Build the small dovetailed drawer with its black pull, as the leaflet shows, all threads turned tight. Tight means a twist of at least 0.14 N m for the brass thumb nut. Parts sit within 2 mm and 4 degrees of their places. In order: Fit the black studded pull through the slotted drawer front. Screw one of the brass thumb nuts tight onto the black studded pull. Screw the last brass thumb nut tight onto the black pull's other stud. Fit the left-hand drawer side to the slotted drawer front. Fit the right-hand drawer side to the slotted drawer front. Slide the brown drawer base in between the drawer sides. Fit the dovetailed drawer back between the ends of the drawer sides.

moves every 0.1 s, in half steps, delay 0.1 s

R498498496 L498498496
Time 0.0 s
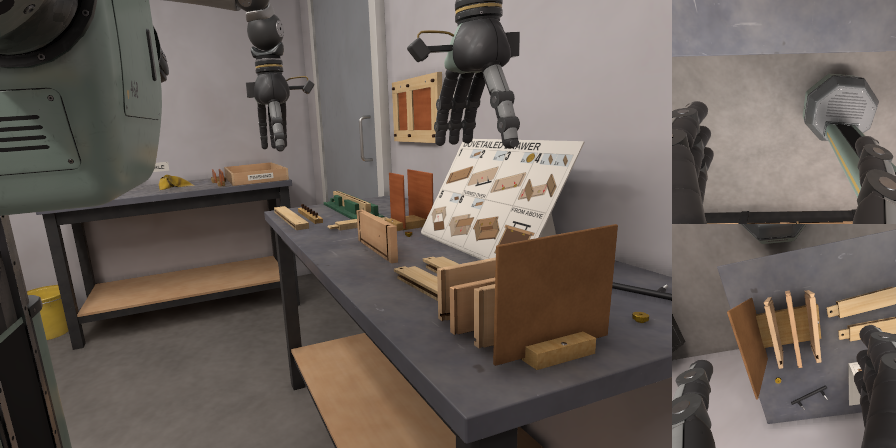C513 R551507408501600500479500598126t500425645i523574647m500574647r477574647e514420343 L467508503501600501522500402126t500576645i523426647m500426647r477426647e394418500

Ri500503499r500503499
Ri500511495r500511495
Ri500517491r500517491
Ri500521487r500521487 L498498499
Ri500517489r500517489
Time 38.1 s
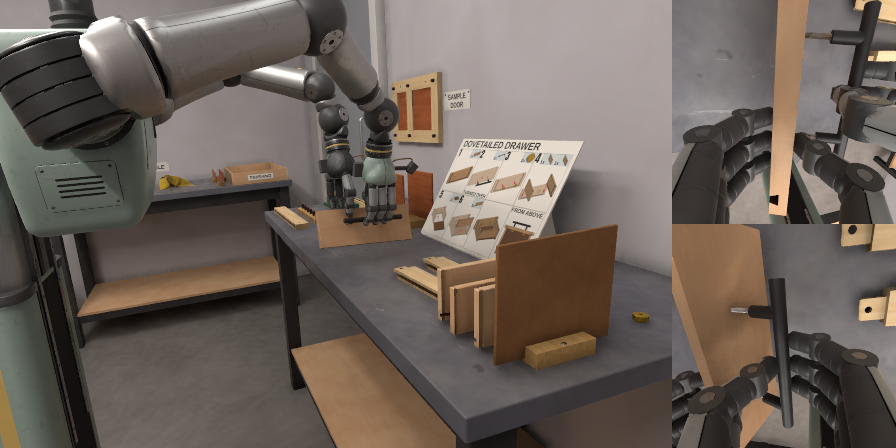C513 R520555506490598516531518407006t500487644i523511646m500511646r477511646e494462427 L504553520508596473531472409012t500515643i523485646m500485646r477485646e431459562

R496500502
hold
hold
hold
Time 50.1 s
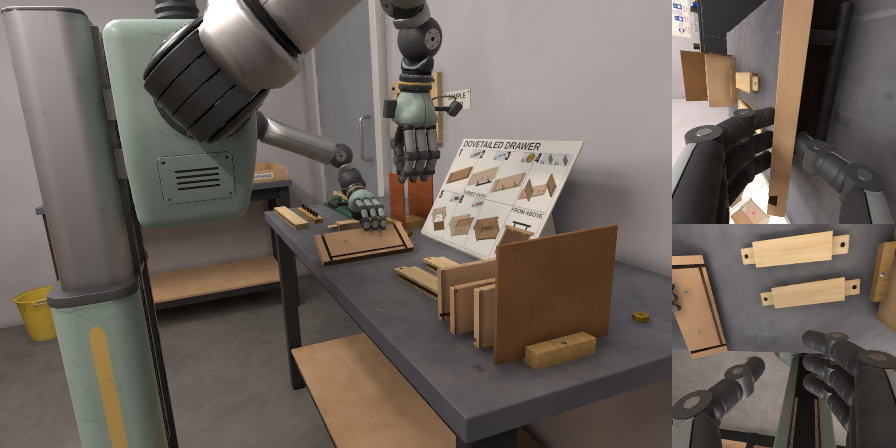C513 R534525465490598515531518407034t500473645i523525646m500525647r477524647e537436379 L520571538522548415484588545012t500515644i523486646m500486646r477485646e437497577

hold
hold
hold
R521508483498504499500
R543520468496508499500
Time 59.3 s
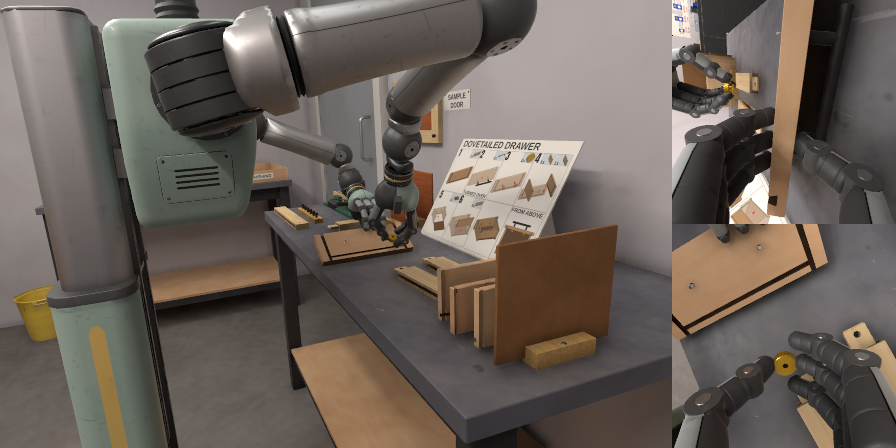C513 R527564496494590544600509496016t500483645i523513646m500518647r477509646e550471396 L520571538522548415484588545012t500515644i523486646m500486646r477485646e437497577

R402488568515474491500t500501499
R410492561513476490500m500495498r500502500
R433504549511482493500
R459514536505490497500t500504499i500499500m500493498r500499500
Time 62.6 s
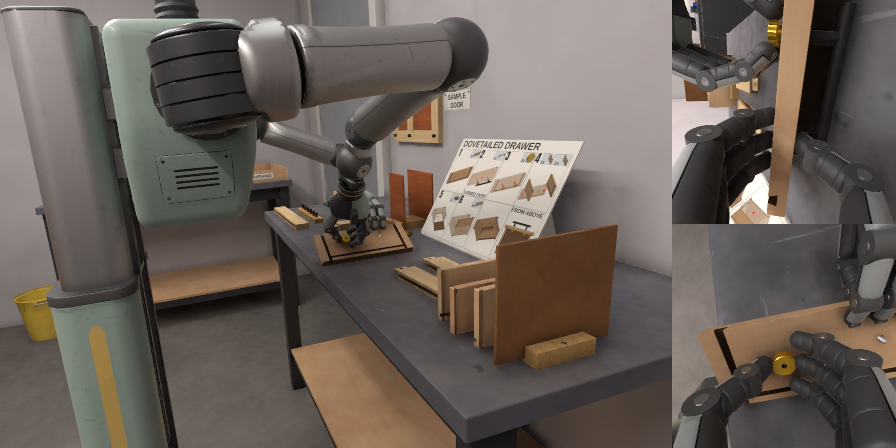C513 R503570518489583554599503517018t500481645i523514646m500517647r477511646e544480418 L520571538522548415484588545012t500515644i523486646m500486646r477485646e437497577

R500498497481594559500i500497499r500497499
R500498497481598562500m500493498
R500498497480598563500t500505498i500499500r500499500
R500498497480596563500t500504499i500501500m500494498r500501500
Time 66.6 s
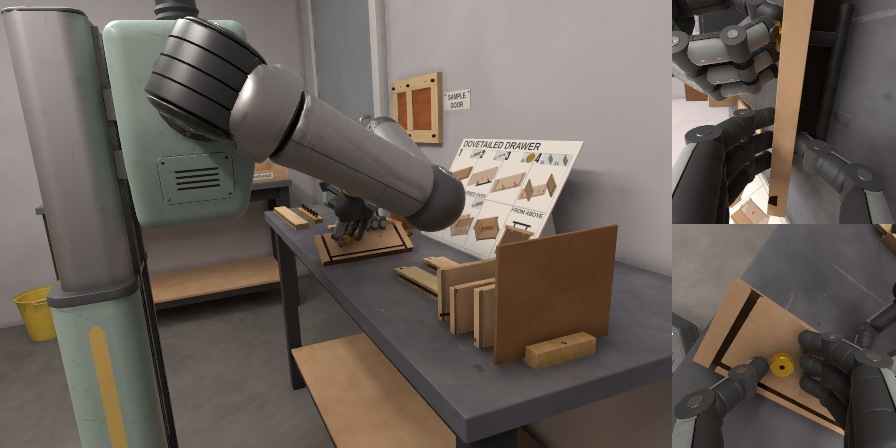C513 R503570519484583553551461577027t500477645i523521646m500521646r477521646e534529413 L520571538522548415484588545012t500516644i523486646m500486646r477485646e437497577

R500498497519408441500
R497498498519408441500
R497498498519406441500e520456501
R498498496519408441500
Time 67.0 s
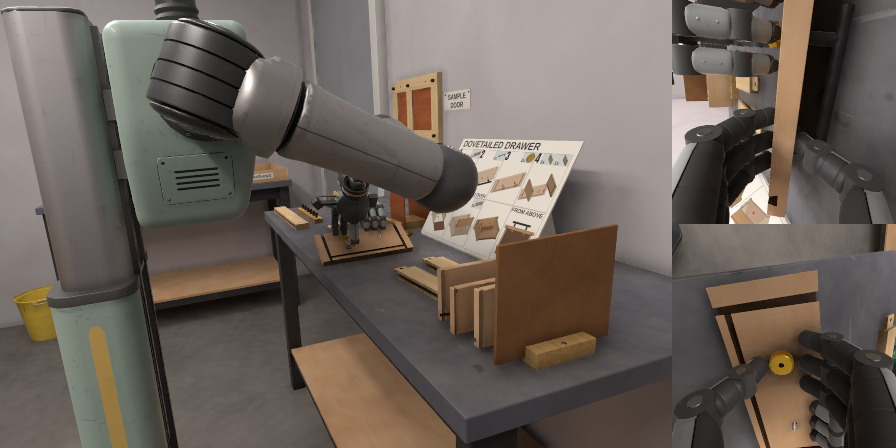C513 R503570519484583553471444578027t500477645i523521646m500521646r477521646e539522412 L520571538522548415484588545012t500516644i523486646m500486646r477485646e437497577

R500498497519408441500
R498498496519408441500
R500498497519408441500
R500498497519408441500
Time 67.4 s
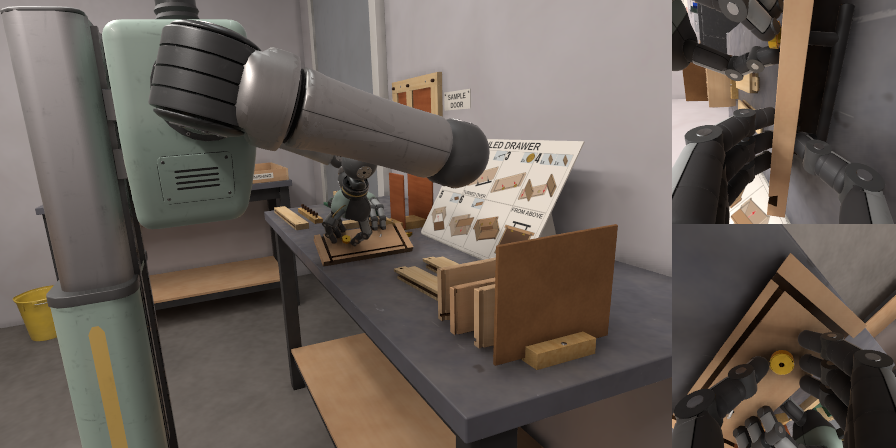C513 R503570519484583553411465528027t500477645i523521646m500521646r477521646e542513412 L520571538522548415484588545012t500516644i523486646m500486646r477485646e437497577

R497498498517406440500
R497498498517408440500e509448507
R497498498519408441500
R500498497519406441500
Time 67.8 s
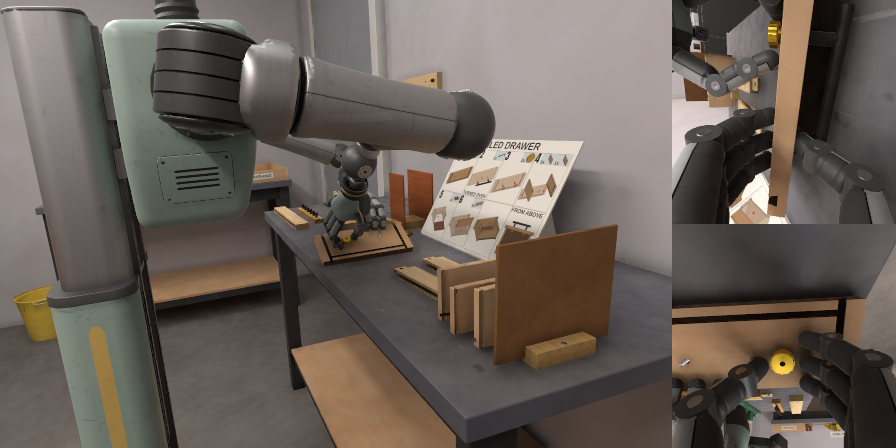C513 R503570519484583553409508460027t500477645i523521646m500521646r477521646e545503413 L520571538522548415484588545012t500516644i523486646m500486646r477485646e437497577

R500498497519408441500
R500498497519408441500
R498498496519408441500
R498498496519406441500e497448513
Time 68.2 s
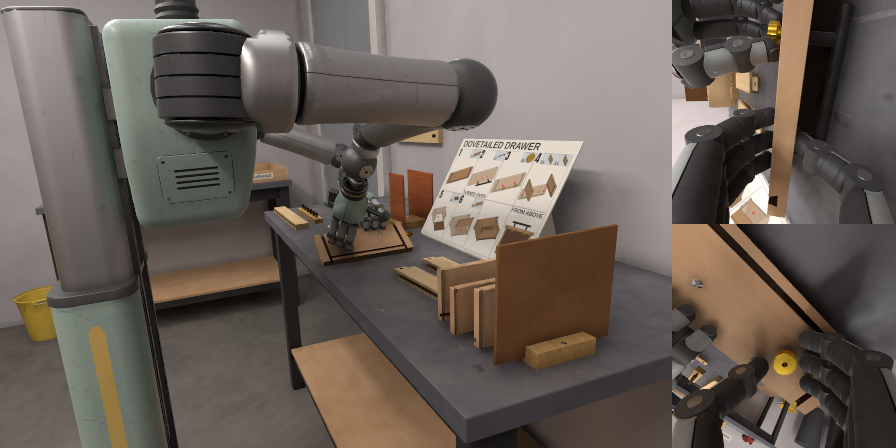C513 R503570519484583553467546418027t500477645i523521646m500521646r477521646e546492415 L520571538522548415484588545012t500516644i523486646m500486646r477485646e437497577

R500498497519406441500
R500498497519408441500
R500500497518410442500
R497500498519406441500
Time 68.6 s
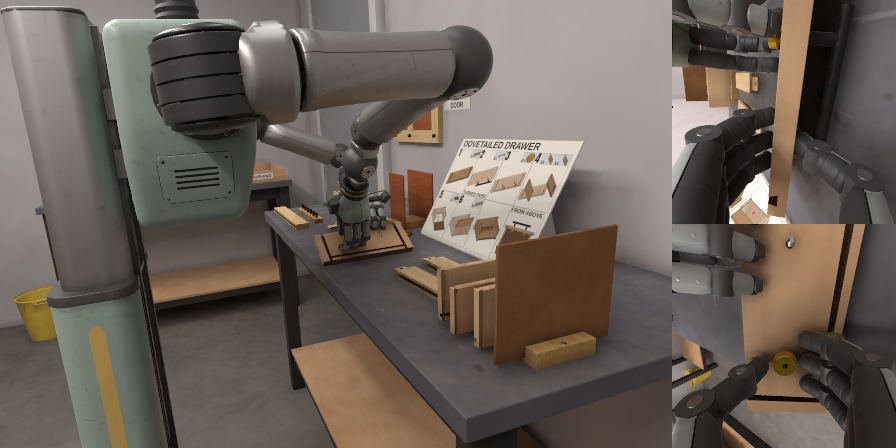C513 R503570518484583553546554430027t500477645i523521646m500521646r477521646e545481417 L520571538522548415484588545012t500516644i523486646m500486646r477485646e437497577

R500498497519406441500e481444521
R500498497518408442500
R500498497519408441500
R498498499519410444500
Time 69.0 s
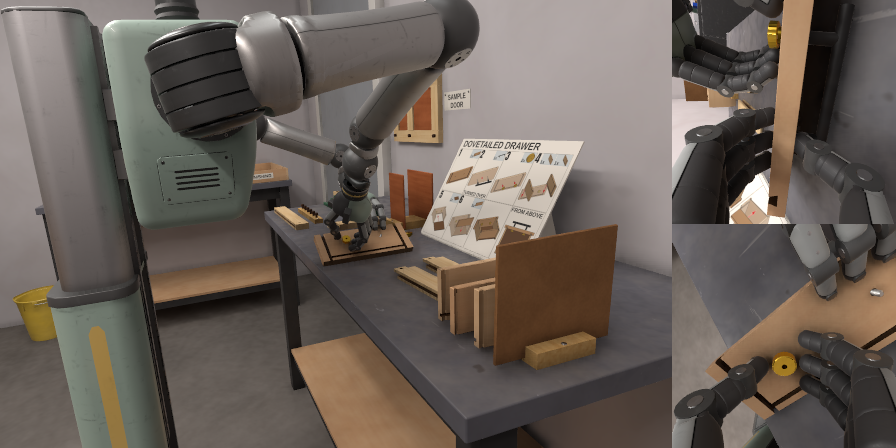C513 R503570518484583553596526488027t500477645i523521646m500521646r477521646e541469421 L520571538522548415484588545012t500516644i523486646m500486646r477485646e437497577

R500498497513438462500
R500498497505474484500
hold
hold
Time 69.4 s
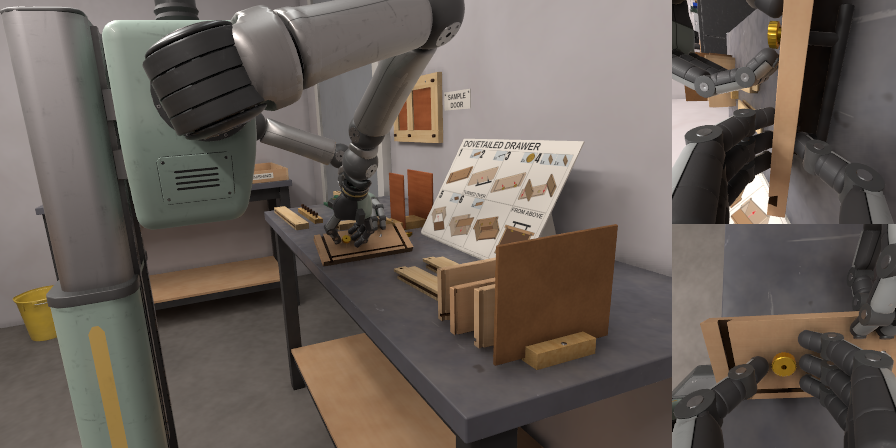C513 R503570519484583553594497533027t500477645i523521646m500521646r477521646e537463424 L520571538522548415484588545012t500516644i523486646m500486646r477485646e437497577

R498498496504502501500
R499496494509502502500t500501500i500499500m500499500
R501498496508500503500t500504500i500495500m500496500r500496500
hold
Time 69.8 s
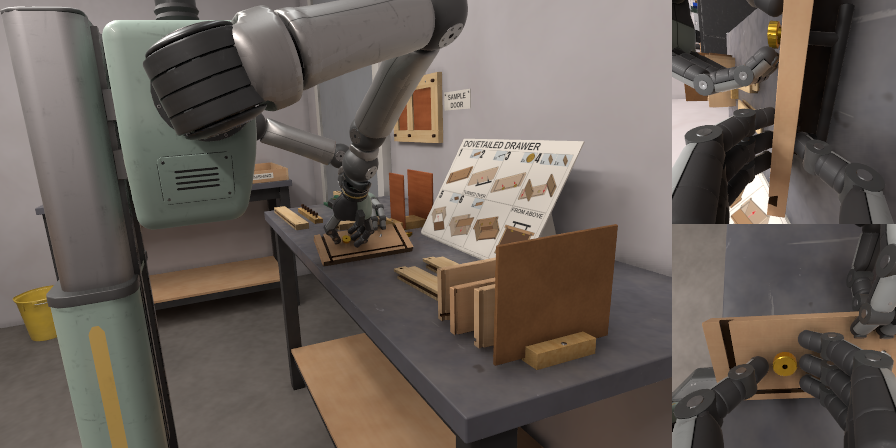C513 R503570518483581556594497533027t500477645i523521646m500521646r477521646e538464423 L520571538522548415484588545012t500516644i523486646m500486646r477485646e437497577

R498498499t500504500i500495500m500496500
Rt500504500m500496500r500496500
Rt500502500i500499500m500500501r500500501
Rt500506498i500498499m500498499r500498499
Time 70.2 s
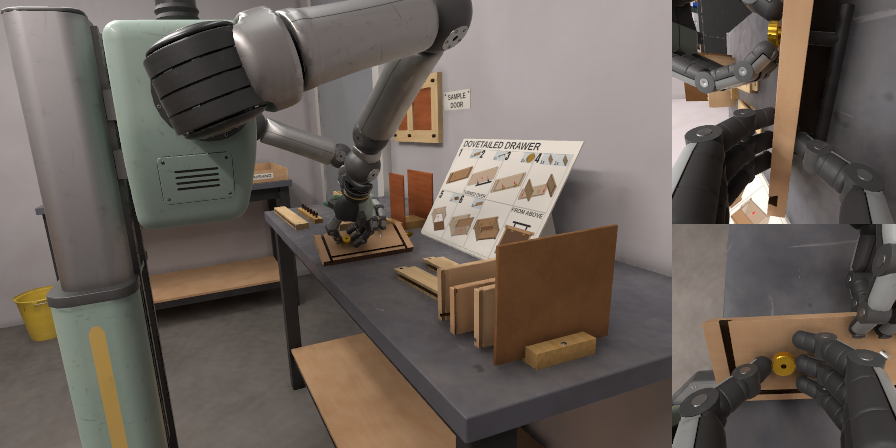C513 R504570518482581557594498533019t500481645i523516646m500517646r477517646e539465422 L520571538522548415484588545012t500516644i523486646m500486646r477485646e437497577

Rt500510496i500496498m500495498r500497498
R500498497499506504500t500511495i500495498r500496498
R498498499492540527500t500511496i500495499m500493498r500496499
R500498497483574550500t500509497m500492498
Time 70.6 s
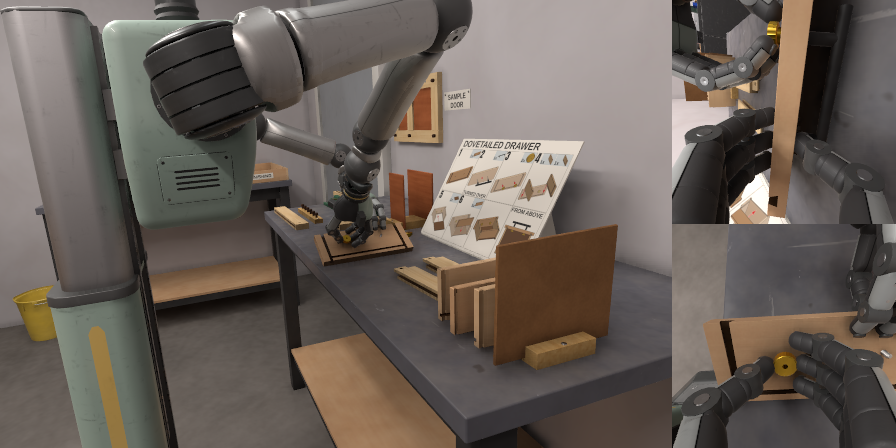C513 R503570518482581556595499531017t500483644i523513645m500518646r477514645e539465422 L520571538522548415484588545012t500516644i523486646m500486646r477485646e437497577

R501498498480590563500
R501498498480594566500m500490497r500498500
R500498497479596565500t500509497i500499500
R497498498479596565500m500489497e511548486
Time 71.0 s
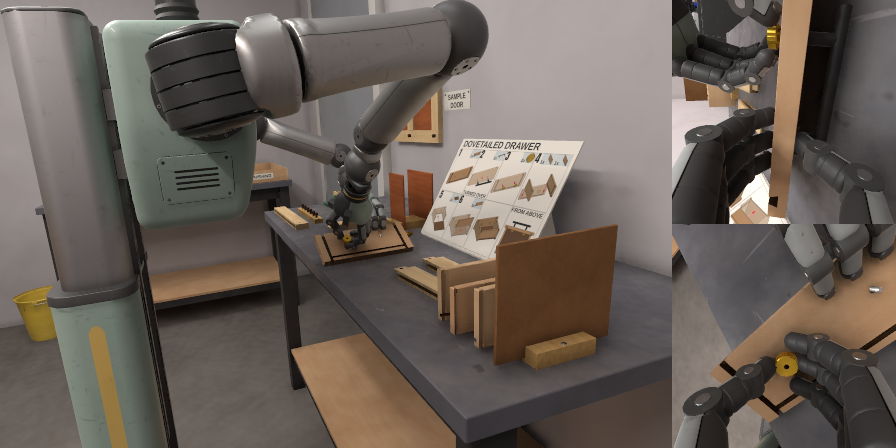C513 R503570518482580557586541470016t500485644i523510645m500518647r477511644e544475417 L520571538522548415484588545012t500516644i523486646m500486646r477486646e437497577

R497498498479596568500i500499500
R498498499480594566500
R497498498479592565500t500507498
R497498498479592565500t500506498m500490497
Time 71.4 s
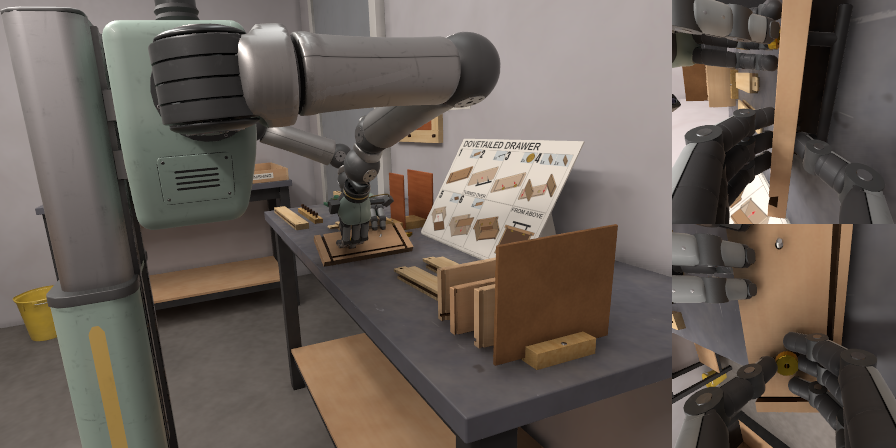C513 R504570518483580557518559422016t500485644i523509645m500519647r477510644e546487413 L520571538522548415484588545012t500516644i523486646m500486646r477486646e437497577

R497498498480594566500t500506498i500501500r500501500
R497498498480594566500t500505499m500492498r500501501
R498498499480594566500t500504499i500502501m500493498r500502501
R498496499479594565500m500492498e492546497
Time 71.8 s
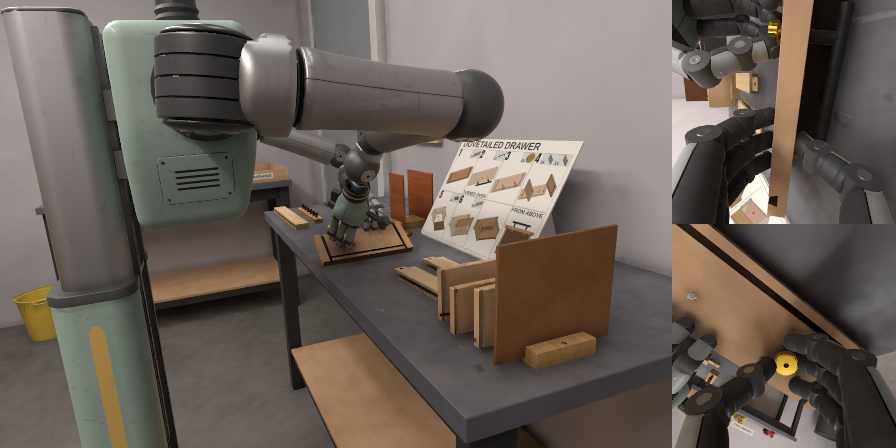C513 R503570518483580557438536431016t500484645i523509645m500518647r477510645e547499410 L520571538522548415484588545012t500516644i523486646m500486646r477485646e437497577

R498496499479594565500t500504499m500494498
R498498499480594566500t500503499i500502500r500502500
R500498497479594568500t500502499m500495498
R500498497478594567500t500501500i500502501r500502501
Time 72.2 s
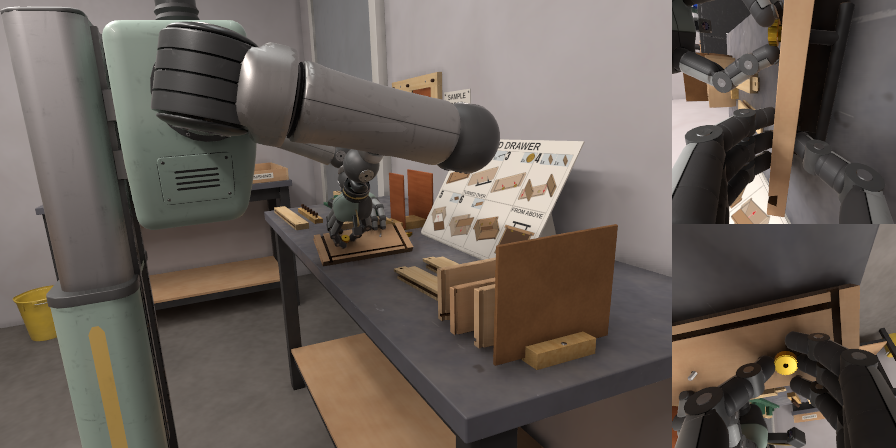C513 R503570518483580557401486490017t500483645i523511645m500518647r477512645e545510409 L520571538522548415485588545012t500515644i523486646m500486646r477485646e437497577

R498498499478596567500t500502499m500494498e483540505
R498498499479594565500t500505498i500499500m500493498r500499500
R498498499480594566500
R498498499480594566500
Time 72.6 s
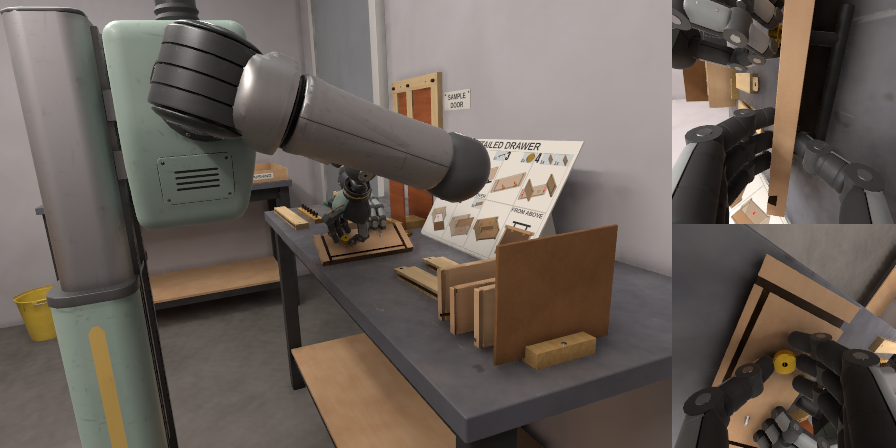C513 R503570518483581556437447557017t500483645i523512646m500518647r477514646e541520409 L520571538522548415485588545012t500515644i523486646m500486646r477485646e437497577

R501498498479596565500
R501498498479594565500
R498498499480594566500e481526505
R498498499480590563500t500504499m500495499e494506501
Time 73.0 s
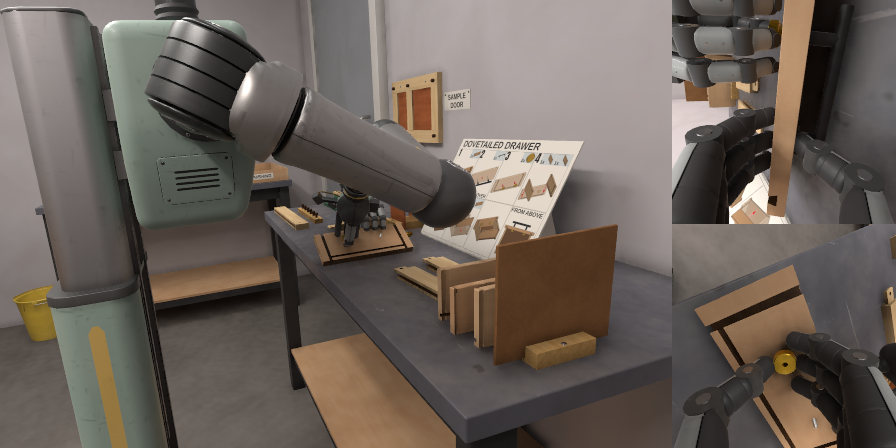C513 R503570518483581556517446583017t500483645i523511646m500518647r477512646e536529410 L520571538522548415485588545012t500515644i523486646m500486646r477485646e437497577

R500498497487556538500t500501500m500498500
Rt500500499m500501500
R500498497500504503500t500500499i500501500r500501500
Rt500500499i500502500m500502500r500502500
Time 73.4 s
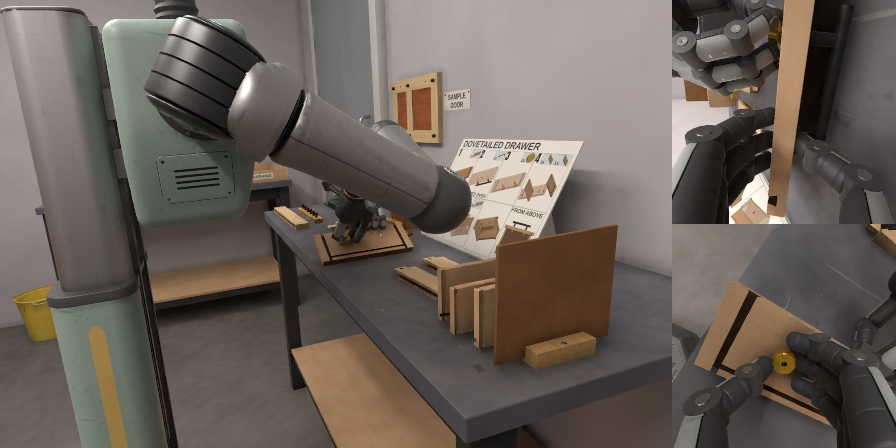C513 R503570518483581556564466569018t500482645i523511646m500518647r477512646e535530410 L520571538522548415484588545012t500515644i523486646m500486646r477485646e438497577

R498498499t500499500
Rt500497500i500504500m500504500r500504500
Rt500495500i500507501m500504500r500506501
Ri500507501m500502500r500506501
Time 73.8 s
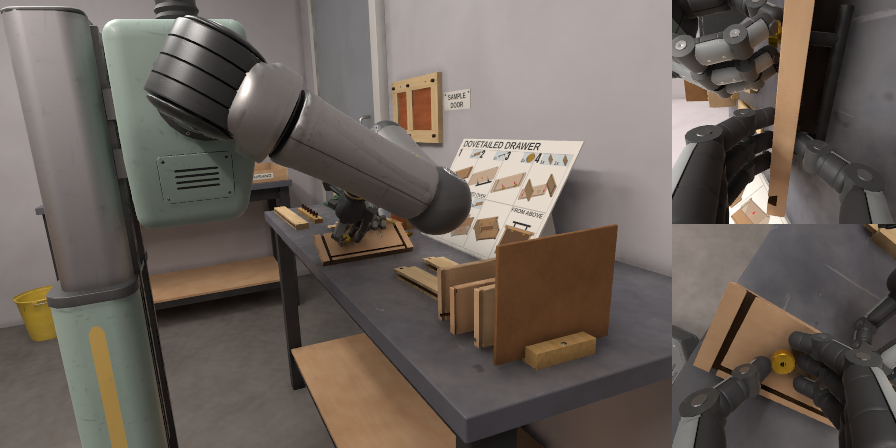C513 R504570519483581557564466568024t500479645i523514646m500521647r477515646e535530409 L520571538522548415484588545012t500515644i523486646m500486646r477485646e438497577

Rt500498500i500506501r500505501
R498498496502492494500
R498498496508462473500
R498498499514430450500
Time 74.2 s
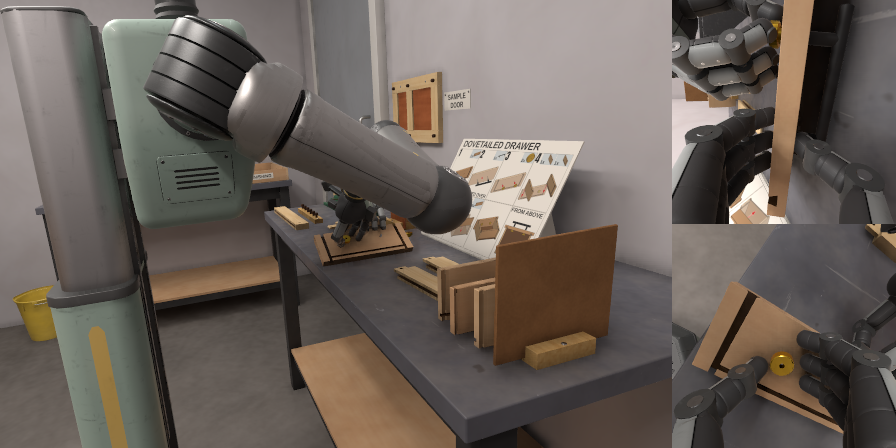C513 R503570518483581557558462572028t500476645i523520647m500522647r477521647e535530409 L520571538522548415484588545012t500515644i523486646m500486646r477485646e437497577

R498498499520414439500e523458500
R498498499520410437500
R500498497520410437500
R498498496521410438500
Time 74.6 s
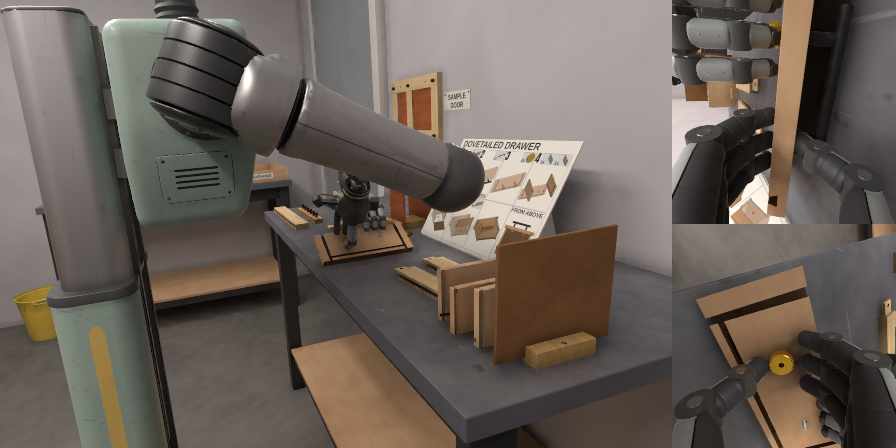C513 R504570519483581556485441580028t500476645i523521647m500522647r477521647e540522409 L520571538522548415484588545012t500516644i523486646m500486646r477485646e437497577

R498498496521410438500
R498498496519412438500
R498498499520412437500
R498498499520410437500e513452506
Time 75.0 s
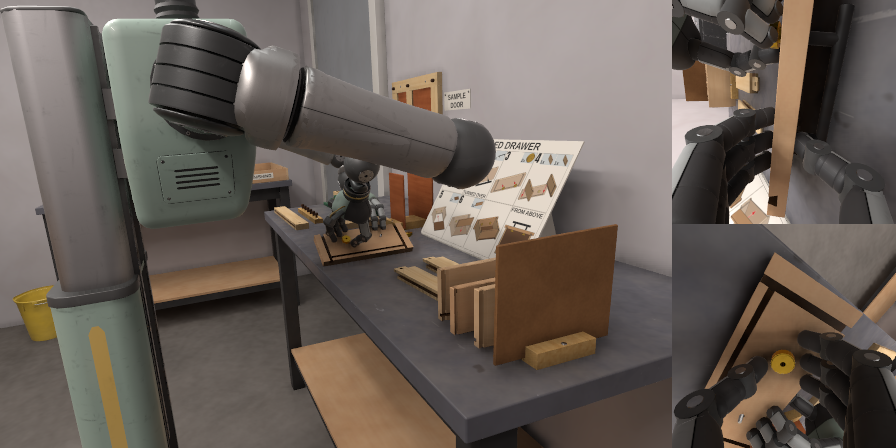C513 R503570518483581556418456537028t500476645i523521647m500522647r477521647e543514409 L520571538522548415484588545012t500516644i523486646m500486646r477485646e437497577

R498498496520410437500
R498498496520410437500
R497498498520410439500
R497498498521410438500e505448509
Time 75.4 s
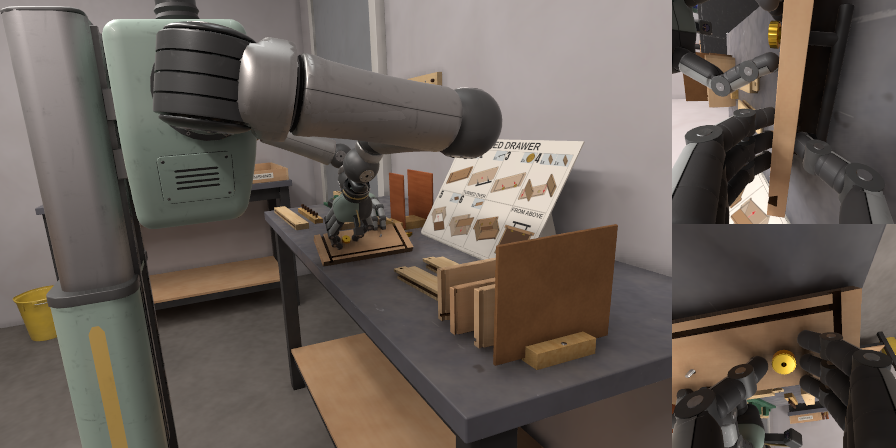C513 R503570518483581557405501470028t500476645i523521647m500522647r477521647e546504410 L520571538522548415484588545012t500516644i523486646m500486646r477485646e437497577

R498498496520412437500
R500498497520410437500
R500498497520410437500
R500498497521410438500
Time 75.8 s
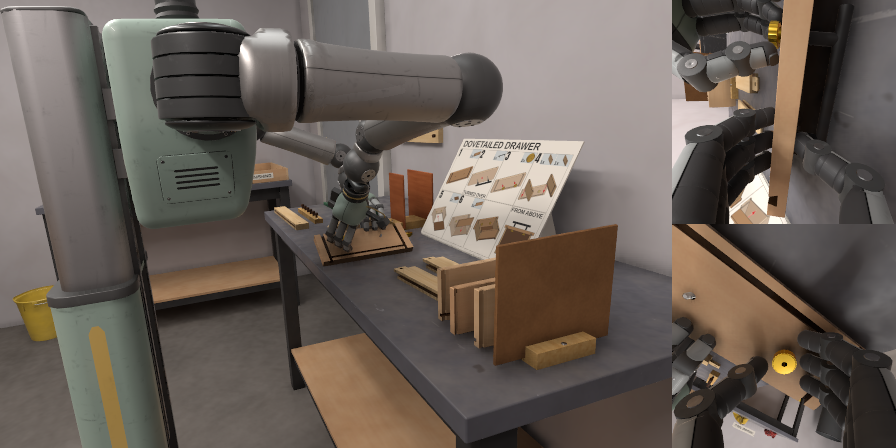C513 R503570518483581557454544423028t500476645i523521647m500522647r477521647e547492412 L520571538522548415484588545012t500516644i523486646m500486646r477485646e437497577

R498498496521410438500
R498500496520412437500e491448518
R498498499520412437500
R498498499519410438500
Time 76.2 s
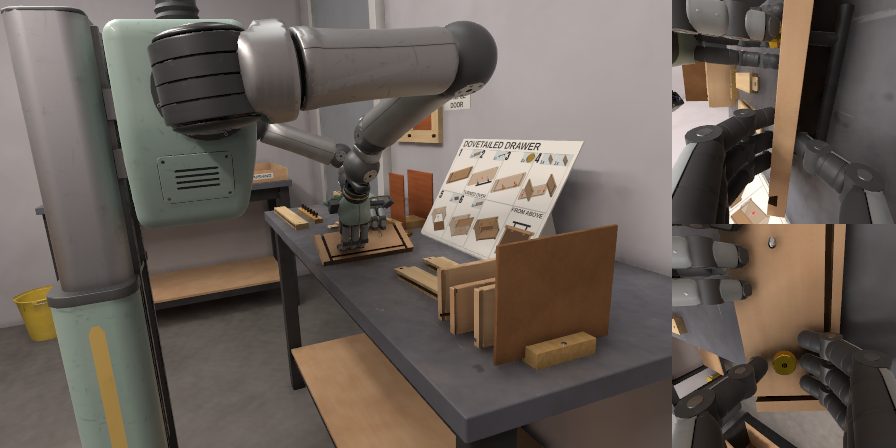C513 R503570518483581557533559426028t500476645i523521647m500522647r477521647e545481415 L520571538522548415484588545012t500516644i523486646m500486646r477485646e437497577

R500498497520410437500
R500498497521412438500e480450522
R500498497521410438500
R500498497519410438500
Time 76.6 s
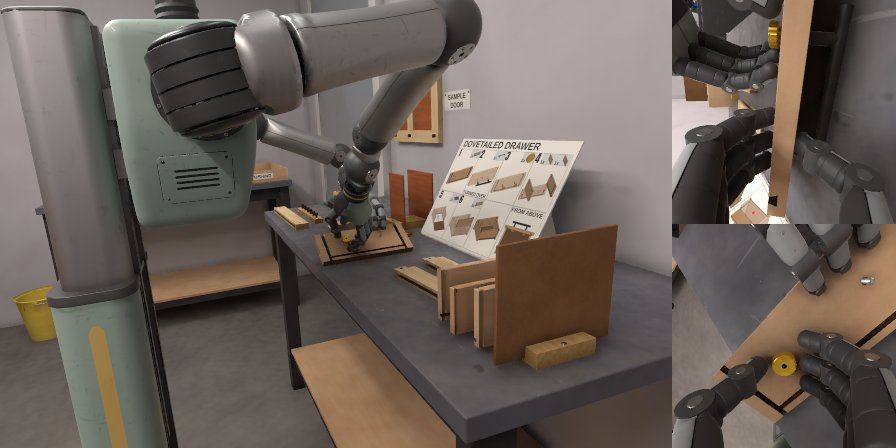C513 R503570518483580557591535478028t500476645i523521647m500522647r477521647e542470419 L520571538522548415484588545012t500516644i523486646m500486646r477485646e437497577

R500500497520410437500
R500500497519416441500
R498498496511448463500
R498498499504482488500
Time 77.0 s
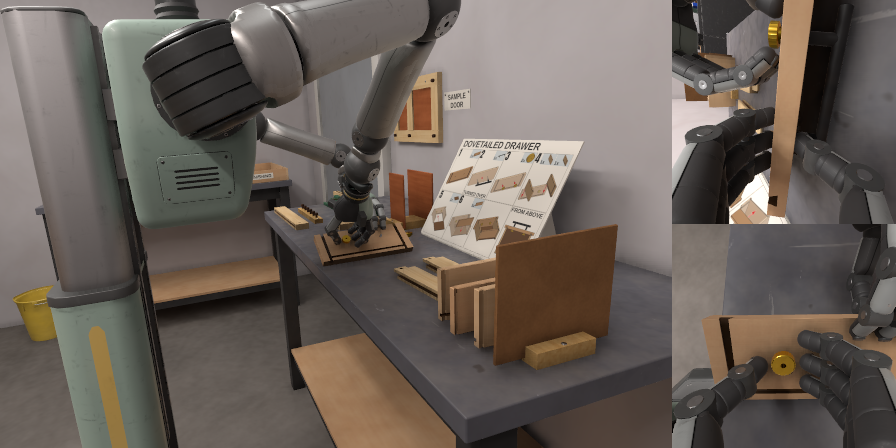C513 R504570518483581556591492540028t500476645i523521647m500522647r477521647e536460425 L520571538522548415484588545012t500516644i523486646m500486646r477485646e437497577

hold
R500498497500500500500
hold
hold
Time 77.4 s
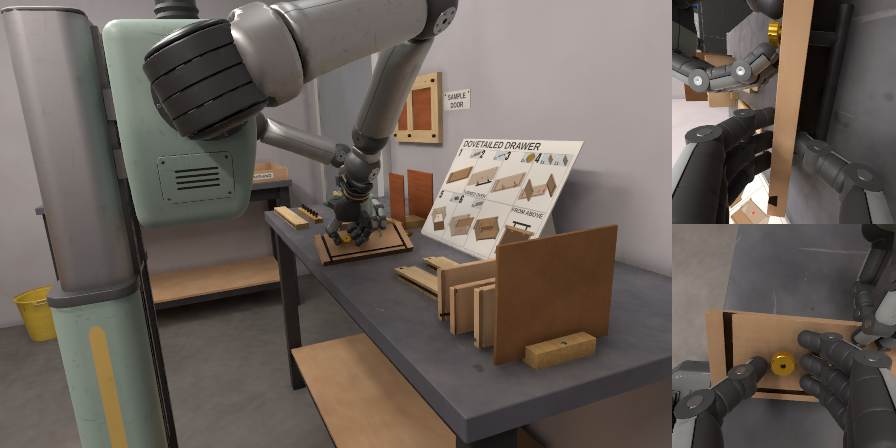C513 R504570518483581556590490543028t500476645i523521647m500522647r477521647e535459425 L520571538522548415484588545012t500516644i523486646m500486646r477485646e437497577

R498500496502500501500t500502500i500498500m500497500r500498500
Rt500505500i500495500m500494500r500495500
R500498497i500495500
Rt500505500i500495500m500495500r500495500
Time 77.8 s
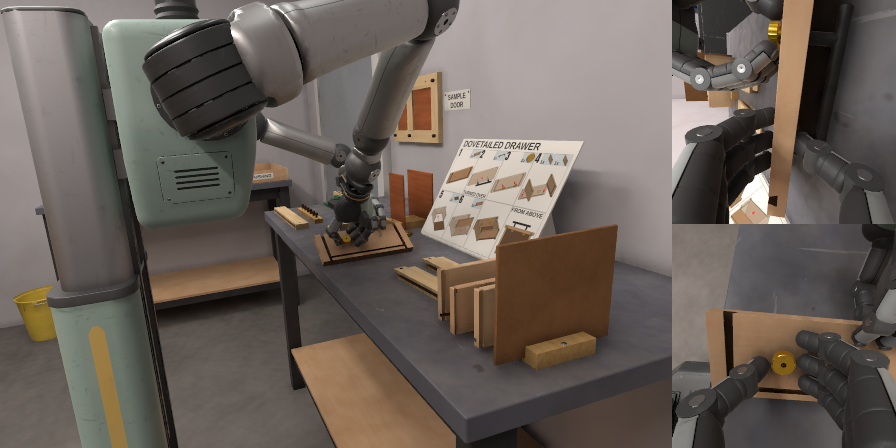C513 R504570518482580557590490543022t500479645i523518647m500519647r477518647e536460425 L520571538522548415484588545012t500516644i523486646m500486646r477485646e437497577

Rt500502500i500499500m500498500r500499500
Rt500506498i500497499m500496498r500498499
Rt500510496i500496498m500493497r500496498
Rt500512495i500495498m500492497r500495498
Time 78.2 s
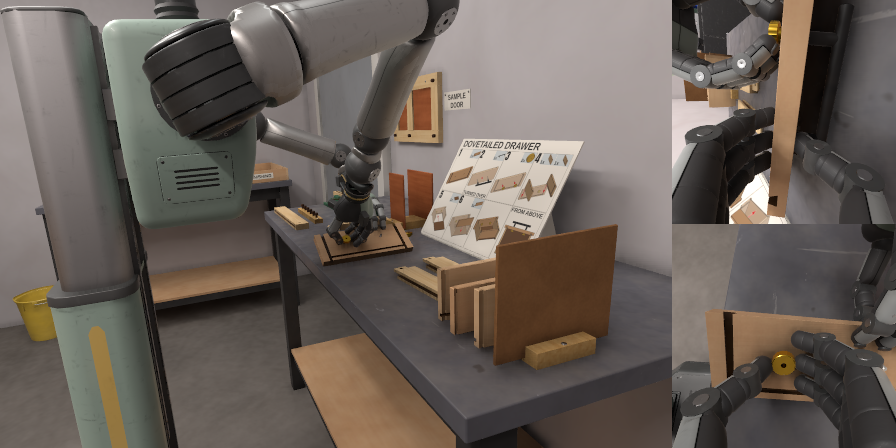C513 R504570518482580557590490543017t500481645i523515646m500517647r477515646e536460425 L520571538522548415484588545012t500516644i523486646m500486646r477485646e437497577

R500498497499506504500t500512495i500495498m500491497r500495498
R500498497492540527500t500510496
R500498497483576553500m500490497r500498500
R500498497479592565500i500499500e528544474
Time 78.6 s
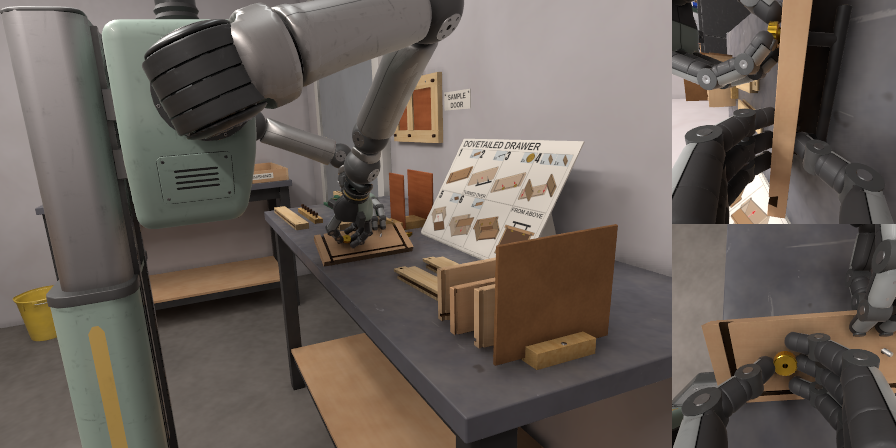C513 R503570518482580557597504524016t500484644i523510644m500517647r477510644e537461424 L520571538522548415484588545012t500516644i523486646m500486646r477485646e437497577

R500498497479594568500
R498496499479596568500
R498498499479598568500
R498498499478594567500 Li500512495r500511496
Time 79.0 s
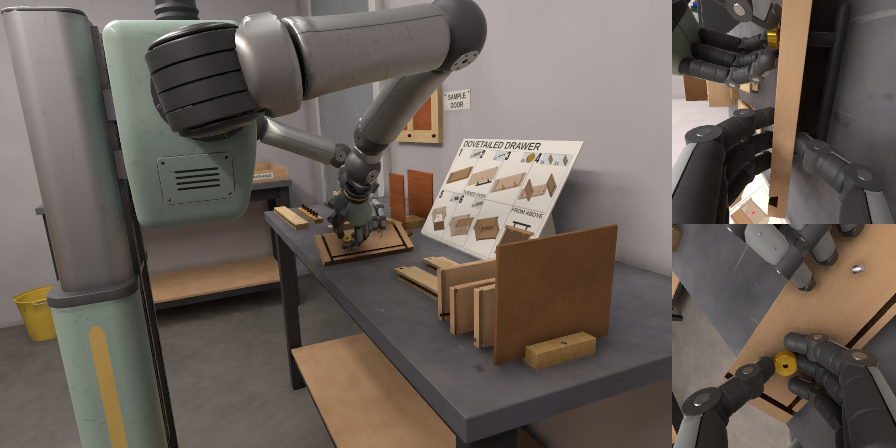C513 R504570518482580557574549454016t500484644i523509644m500518647r477510645e543472418 L520571538522548415484588545012t500515644i523486646m500486646r477485645e437497577

R498498499478594567500
R498498499479596568500e510552485 Le507502501
R498498496479596568500
R497498498479596568500
